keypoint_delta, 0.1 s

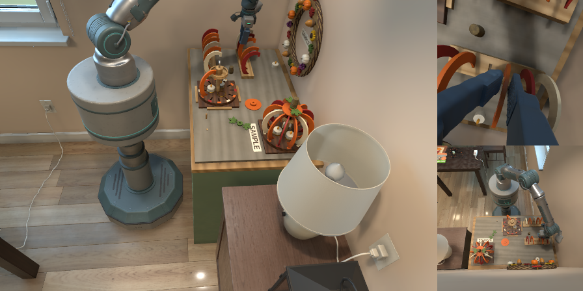R 173 793 1357, -4 100 0, -9 0 100, 13. Base. Camera 1755, 5 77 63, 100 -6 0

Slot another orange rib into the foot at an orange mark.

R500504498 B500500500
